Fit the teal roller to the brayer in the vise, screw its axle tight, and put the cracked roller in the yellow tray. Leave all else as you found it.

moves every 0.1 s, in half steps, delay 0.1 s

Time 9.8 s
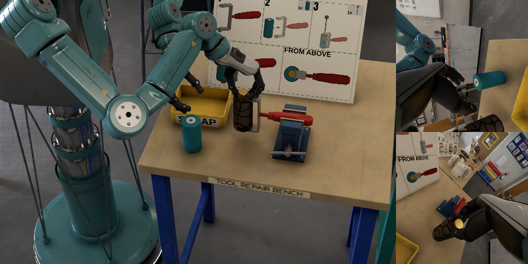C544 R518769566500600500597500476024t515527624i523566625m507567624e450743517 L485773565562572468545500589066t515493625i521413626m504412625e473729672

R503500499498492499500t501510498i500496499
R503500499500454500500t501510497i499496499m500497499
R503500499500412500500t501512497
R503500499500390500500t500513497i499496499m500497499
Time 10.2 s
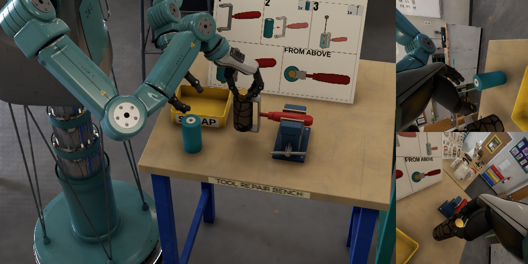C544 R518769566500600500600500498019t517529624i524564624m507564624e448741510 L485773566562572468545500589066t515493625i521413626m504412625e473729672

R504498498501392498500t498513497
R504498498502430497500i500495499m500495499
Rt494513496i500494499
R504498498501494498500t493514495
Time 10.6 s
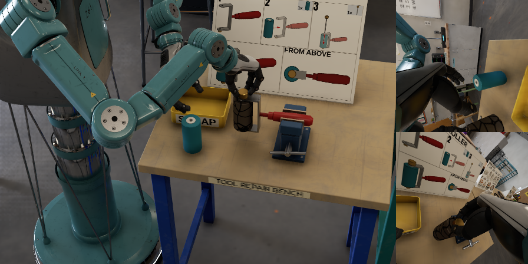C544 R518769566501600500583500555018t521531624i524563625m506564624e446736504 L485773565562572468545500589066t515493625i521413626m504412625e473729672

Rt493516495m500494498
hold
Rt492517494i499494498m500493497
R505498496500498500500
R505498496500496500500t496509497i499497499m500496498
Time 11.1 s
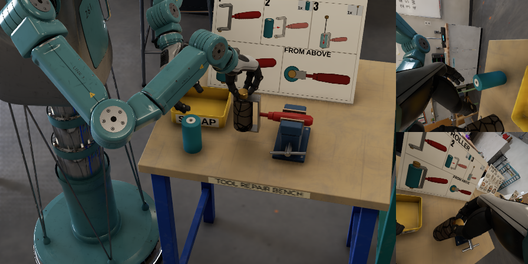C544 R517769566501600500583499556017t520531624i524563625m506564624e446736504 L485773565562572468545500589066t515493625i521413626m504412625e473729672

Rt501500500i500501500m500500501
R504498498500514500500t500499500m500501500
R504496498500546500500t499498500i500502500m500502500
R503496499500568500500t498498500i500502500m500503500e506516520
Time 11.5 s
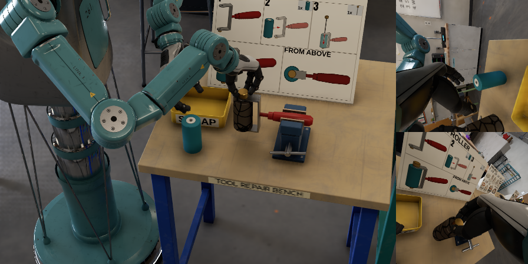C544 R518769566500600500584500554020t522529624i524564625m507564625e446736504 L485773565562572468545500589066t515493625i521413626m504412625e473729672

R502496501500578500500t499498500i500503500m500503500
R502498501500578500500t494500500i500501500m500496500
R501502503500578500500t495500500i500501500m500496500
R499504502500562500500i500501501m500496501
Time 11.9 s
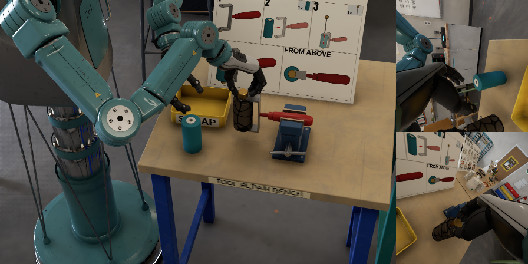C544 R518768565500600501600500497025t518526624i524567625m507565625e449742513 L485773565562572468545500589066t515493625i521413626m504412625e473729672

R499502502498532499500t499507499i499498500m500499500
R500502500t501521494i498491498m499493497
Rt503533487i498485495m499487493
Rt504533486i498486495m499486493
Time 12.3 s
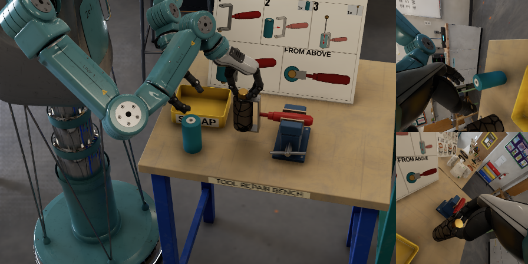C544 R518769566501600500597499476019t515529624i523563625m506562625e450743516 L485773565562572468545500589066t515493625i521413626m504412625e473729672

Rt504535485i498486495m499485493
R503500499500474500500t505534485
R504500498500430500500m500485493
R503500499500396500500
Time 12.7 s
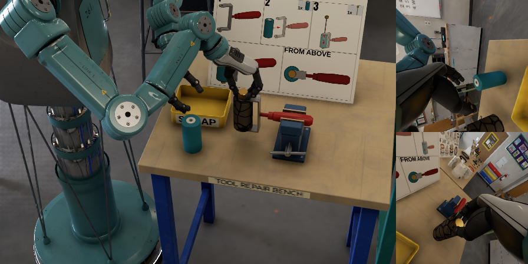C544 R518769566501600500598499482017t515530624i523563624m505561624e450743515 L485773566562572468545500589066t515493625i521413626m504412625e473729672

R502500501500384500500
R502498504501408498500t496533485i499484494m500488494
R501498505503454499500
R500498504503486499500t494533485
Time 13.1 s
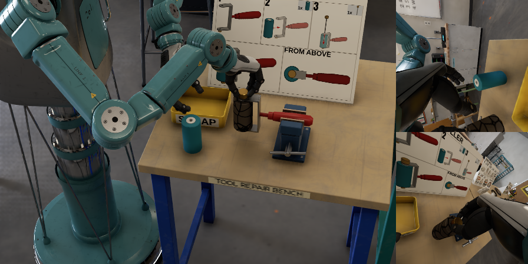C544 R518769565501600500584500554016t521531624i523564625m506560624e446736503 L485773565562572468545500589066t515493625i521413626m504412625e473729672

hold
R503500502500500500500
Rt500532486i498485495
hold
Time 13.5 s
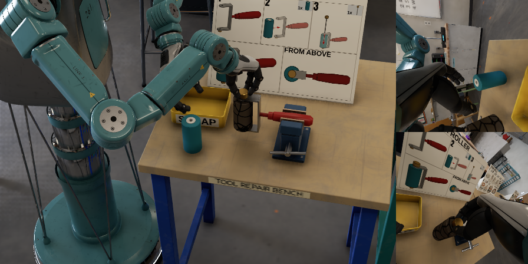C544 R518769566501600500583499556017t515531624i524564624m506562624e446736503 L485773565562572468545500589066t515493625i521413626m504412625e473729672

R504500500500494500500t501529488i498488496m499487494
R502500501500456500500t500525490i498490497m500489495
R503500499500416500500t500521492i498492497m500491496
R503500499500394500500t500519493i499493497m500492496
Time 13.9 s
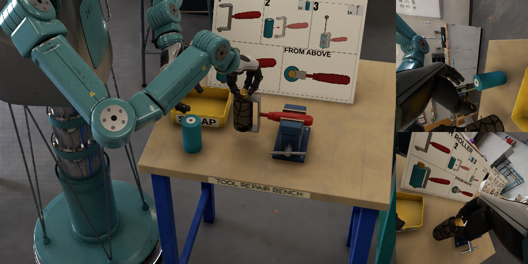C544 R518769566500600500569500572017t515531624i524564625m506563625e448733503 L485773565562572468545500589066t515493625i521413626m504412625e473729672

R503500499498388499500t499517494i499493498m500492497
R503500499498386499500t499516495i499493498
R502500501500384500500t499515495m500492497
R502500501499384502500i498493498
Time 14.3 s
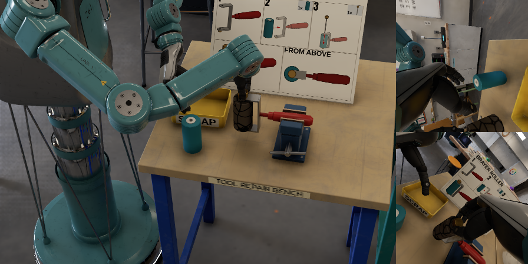C544 R518769566501600500506500600018t515531623i524564624m507563625e457729510 L485773565562572468545500589066t515493625i521413626m504412625e473729672

R502500501497390501500t499512497i499495499m500494498
R500500500498426499500t500505499i500498499m500498499
R500500500498472499500t500499500i501500500m500501500
R501498498497534501500i500501500
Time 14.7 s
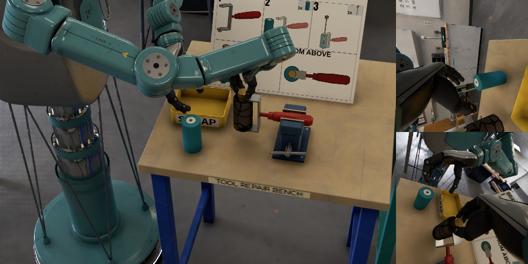C544 R518769566501600501437500578019t515530624i524565624m507563625e470720529 L485773566562572468545500589066t515493625i521413626m504412625e473729672

R501498498499584502500t500499500i500502500m500502500
R499496497500610500500t500498500i500502500m500502500e436542398
R499496497502616501500t500495500i500505500m500505500
R498496499503614499500t500494500i499506500m500505500
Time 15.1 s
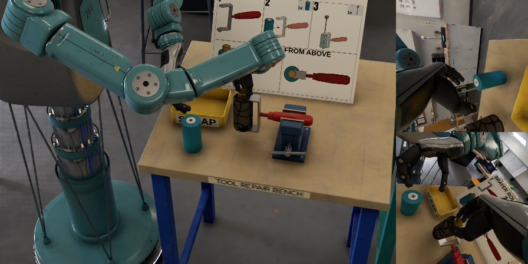C544 R518768566501600499491501600024t515528624i525567625m507566625e458728511 L485773565562572468545500589066t515493625i521413626m504412625e473729672

R497498501503612499500
R497500501503610499500i500501501e448532466
R499500502503608499500i500499501m500501501
R499502502503610499500e478538510
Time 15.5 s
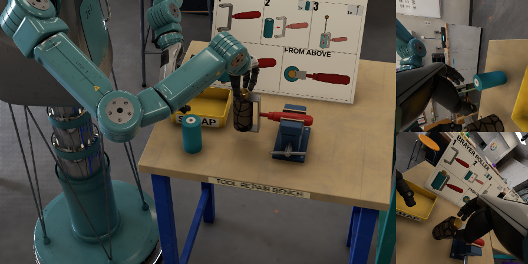C544 R518768566500600499558501581034t515523624i524573625m507570625e449732503 L485773565562572468545500589066t515493625i521413626m504412625e473729672

R500502500503614499500t501500501
R502504501500616500500t501506501i500494500m500495500
R502504501500614500500t500511501m500494500
R499504502500584500500t500505500i500494500m500494500
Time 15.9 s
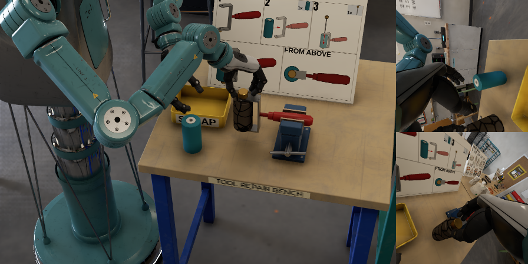C544 R518768566500600500599500513032t515523624i524570626m507570626e448740509 L485773565562572468545500589066t515493625i521413626m504412625e473729672

R500502500498538499500t500500499i500494500m500494500
R501502498497510501500t501505498i500498499m500498499
R500500500499500502500t502512497i499497498m499497498
R500500500499466502500t502519495i499495497m499495497
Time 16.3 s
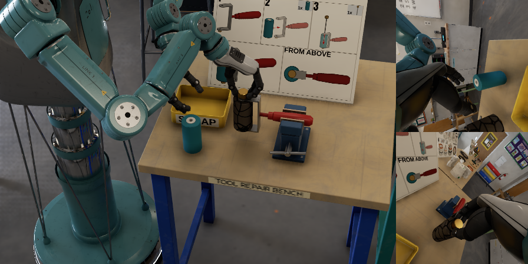C544 R518769566501600500597499476021t514527624i524563625m507563625e450744517 L485773565562572468545500589066t515493625i521413626m504412625e473729672

R502500501500422500500t502520494i499492498m499493497
R501500498500394500500
R501500498500384500500
R503500499500386500500t502518495
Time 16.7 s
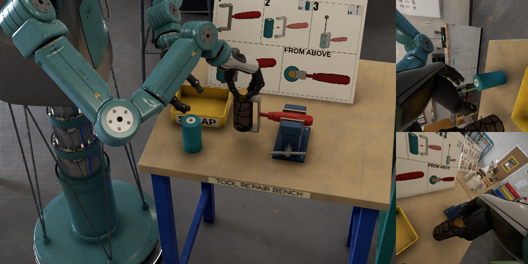C544 R518769566500600500595500532018t515530624i524563625m506562624e447738505 L485773565562572468545500589066t515493625i521413626m504412625e473729672

R503500499500388500500
R503500499500388500500
R503500499502386501500
R503500499502384501500
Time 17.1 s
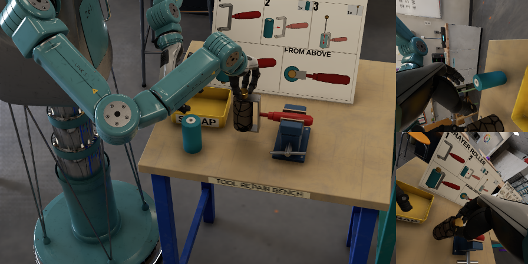C544 R518769566500600499551501586018t515530624i524564625m506562624e450732504 L485773565562572468545500589066t515493625i521413626m504412625e473729672

R503500499501384498500
R500500500500384500500t499517495i498490497
R500500500500384500500t499516495i498491497
R500500500500412500500t500507498i499495499m500497499
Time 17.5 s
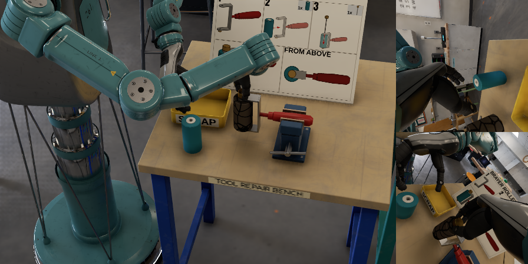C544 R518769566501600500461500592018t515531624i524564625m505563624e467723524 L485773565562572468545500589066t515493625i521413626m504412625e473729672

R500500500500456500500t501500500i501500500m500499500
R500500500500514500500t501499500i500501500m500501500
R501498498497570501500t500499500i500502500m500502500
R499496497500604500500t500498500i500502500m500502500e438544401
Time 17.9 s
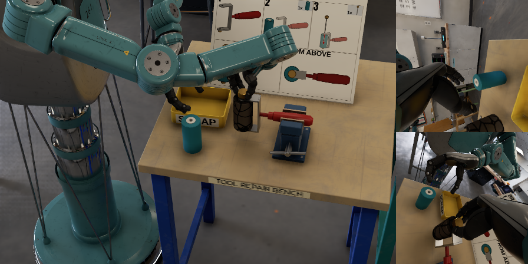C544 R518769566501600500447500585021t516529624i525566625m505564625e466724523 L485773566562572468545500589066t515493625i521413626m504412625e473729672

R498494499503616499500t500497500i500503500m500503500
R500496500503616499500t500494500i500506500m500506500
R500498500503612499500i499505500m501506500
R499498502503610499500i499502500m501504500
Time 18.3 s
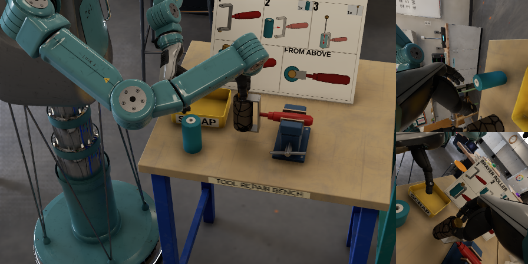C544 R518768565501600499516501599028t516526624i525569626m505568625e456730509 L485773565562572468545500589066t515493625i521413626m504412625e473729672

R499498502503608499500e458536481
R499500502503610499500
R499504502503614499500
R501504503503616499500t500506500i500495500m500496500
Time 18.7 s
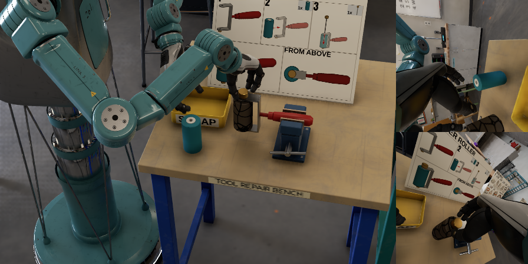C544 R518768565500600499587500549034t515523624i524571626m506572625e447738505 L485773565562572468545500589066t515493625i521413626m504412625e473729672

R502504501500616500500i500489500m500490500
R500504500500594500500i500494500m500490500
R499502502500552500500t500499500i500494500m500495500
Rt500503499i500498499m500501500
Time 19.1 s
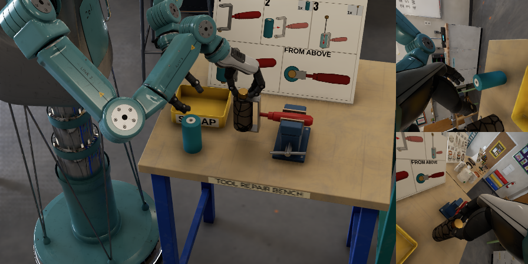C544 R518769566501600501598499479022t515526625i524564626m506563625e450744516 L485773566562572468545500589066t515493625i521413626m504412625e473729672

Rt501510498i499495499m500498499
Rt502517495i499493497m499494497
R500500500497494501500t501513497i499494498m500496498
R501502498497458501500t501511497
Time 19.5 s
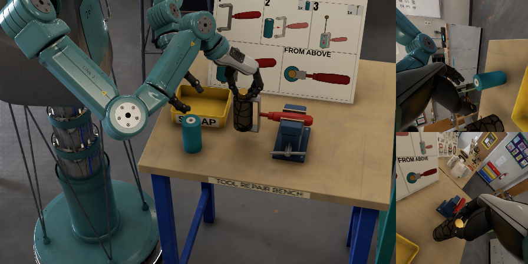C544 R518769566501600500597500476019t515528624i524562625m506563625e450744517 L485773565562572468545500589066t515493625i521413626m504412625e473729672

R501500498500414500500t501511497
R501500498500390500500t501512497m500496499
R501500498500386500500t501514496i499493498m499495498
R501500498500388500500t500516496i499492498m499494498
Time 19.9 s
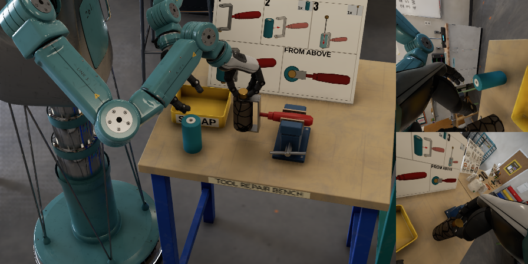C544 R518769566500600499596500526019t516529624i524562625m507563624e447740507 L485773565562572468545500589066t515493625i521413626m504412625e473729672

R501500498502388501500t500516495i498491497
R502500497502388501500t500517495i498490497m500493497
R503502499500386500500
R503502499500384500500
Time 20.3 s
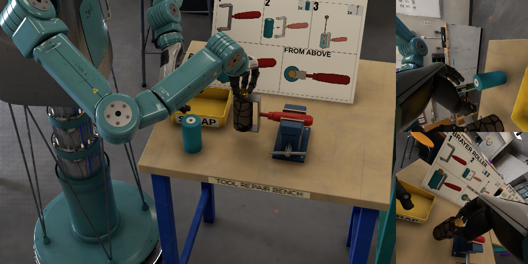C544 R518769566500600499547501588018t516530624i524563625m506563624e451732505 L485773565562572468545500589066t515493625i521413626m504412625e473729672

R503500499500384500500
R501500498500384500500
R501502498500388500500t499513496i498491497m500494498
R501500498500420500500t500505499i499496499m500497499
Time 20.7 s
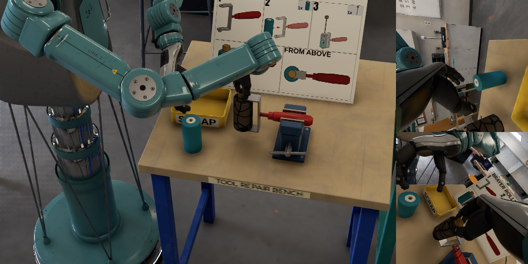C544 R518769566501600500467500594018t516530624i524563625m506563624e464726519 L485773565562572468545500589066t515493625i521413626m504412625e473729672

Rt500499500i500501500m500500499
R501500498498528499500t500499500m500501500
R501498498497580501500t500498500i500501500m500501500
R501496498500608500500t500498500i500501500m500502500
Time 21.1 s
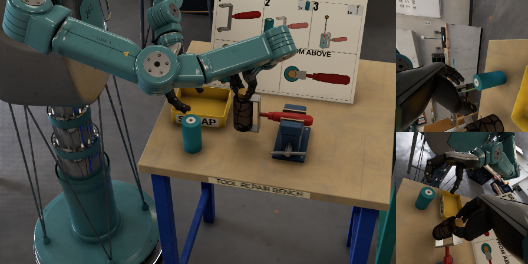C544 R518769566501600500444500583021t516528624i524565626m506564624e468722526 L485773566562572468545500589066t515493625i521413626m504412625e473729672

R501496498502616501500t500495500i500504500m500504500e428540407
R498496499503616499500i499506499m500506500
R497498501503616499500t499496500i499506499
R499500502503614499500i500503500
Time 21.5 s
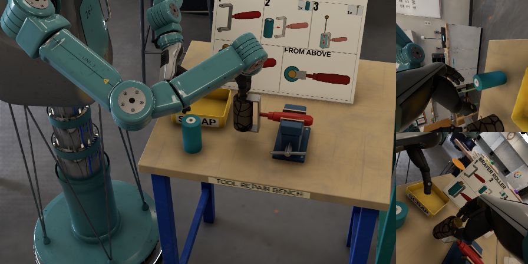C544 R518768565500600498520502598029t516524624i524569626m506568625e455730508 L485773565562572468545500589066t515493625i521413626m504412625e473729672

R499500502503610499500
R499502502503610499500i500499500
R499502502503614499500t500501500
R501502503501616498500t500506500i500493500m500494500
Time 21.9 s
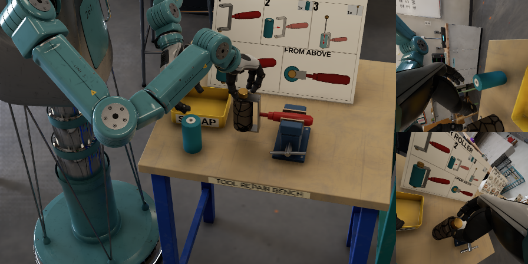C544 R518768565500600499585501552034t515523624i524572625m506571625e447735503 L485773565562572468545500589066t515493625i521413626m504412625e473729672

R502504501501614498500t500510500i500489500m500490500
R502504501500584500500t500503500i500499500m500499500
R500502500500538500500t501508498i499498499m500499499
Rt502514496i499497498m500498498
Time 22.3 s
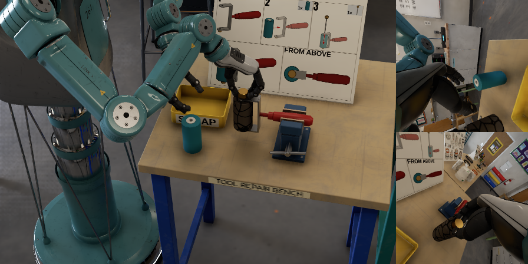C544 R518769566501600501597500477024t514527624i524566625m506566625e451742515 L485773566562572468545500589066t515493625i521413626m504412625e473729672

Rt502516495i499494498m500494498
R503500499497468501500t502517495i499494498m500494498
R504500500497422501500i499494499m500495499
R503500499499392502500
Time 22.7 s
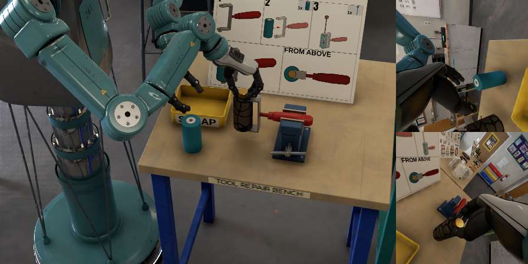C544 R518769566500600500600500492019t515530623i523564624m506563623e449740510 L485773566562572468545500589066t515493625i521413626m504412625e473729672

R503500499500384500500
R503500499502386501500
R503500499502388501500
R503500499502390501500
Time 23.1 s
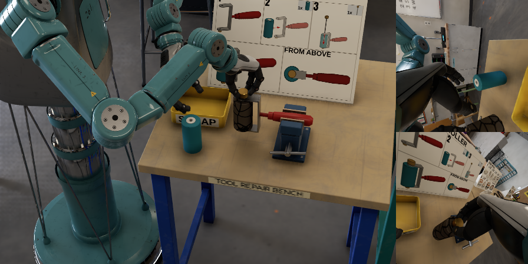C544 R518769566500600499581501559019t516530624i523564625m506563624e447734503 L485773565562572468545500589066t515493625i521413626m504412625e473729672

R503500499501390498500
R502502501501388498500
R502500501500386500500t499514496i499492498
R502500501502408501500t499507498i500496499m500498499
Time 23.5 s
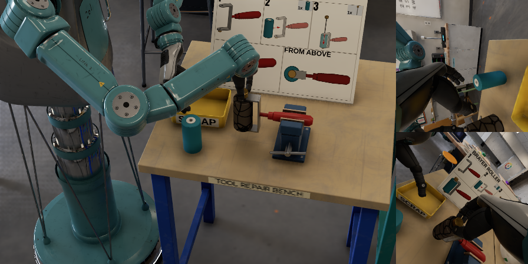C544 R518769566501600500504500600018t517531623i523565625m506563624e459728512 L485773565562572468545500589066t515493625i521413626m504412625e473729672

R500500500502450501500t500499500i500499500m500499500
R500500500500508500500t500499500i500501500m500501500
R500498500497566501500t500499500i500502500m500502500
R500496500500600500500t500499500i500503500m500503500
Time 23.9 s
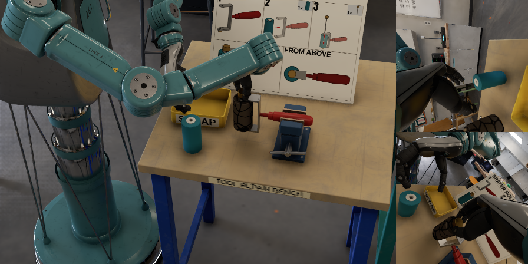C544 R518769566501600500479500598021t517529624i524566625m506564624e462726516 L485773566562572468545500589066t515493625i521413626m504412625e473729672

R498496499503610499500t500498500i500503500m500503500
R499496502503610499500t500497500i499503500m500503500e445524455
R499496502503610499500t500496500i500502500m500503500e459530479
R499498502503610499500t499496500m500503501
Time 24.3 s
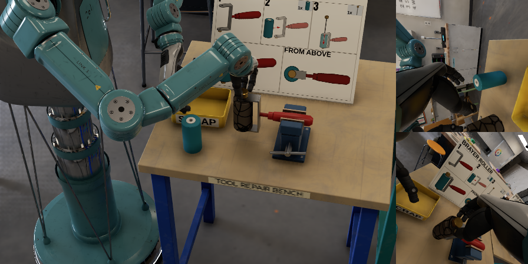C544 R518768565500600499551501586026t516527624i523569625m506567624e450731504 L485773565562572468545500589066t515493625i521413626m504412625e473729672

R500502500503614499500
R502504501502616501500t499504501i500496500m500497501
R502504501500616500500t499508500
R502504501500598500500t500504500i500495500m500495500
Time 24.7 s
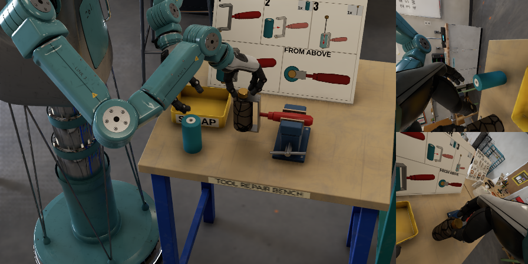C544 R518768566500600501599500511028t515525624i524568625m506568625e449741511 L485773565562572468545500589066t515493625i521413626m504412625e473729672

R501502503498556499500t500499500i500495500m500495500
R500502500i500495500m500495500
Rt501501500i500501500m501500500
Rt501508498i500499499m500499498
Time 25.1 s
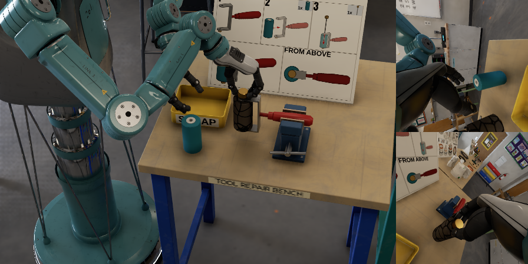C544 R518769566501600500597499476022t515526624i524563625m506563625e451743516 L485773565562572468545500589066t515493625i521413626m504412625e473729672

Rt501515496i499495498m500496497
R502500501500500500500t502519495i499492498m499493497
R503500499500484500500
R503500499500440500500
R503500499500402500500i499493498
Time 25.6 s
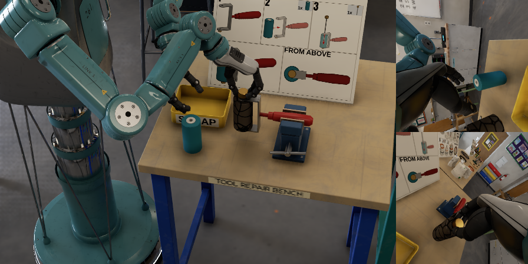C544 R518769566501600500598499480019t515529624i524563625m506562624e450743515 L485773565562572468545500589066t515493625i521413626m504412625e473729672

R501500498500386500500
R501500498500386500500t501517495
R501500498502388501500
R501500498502388501500
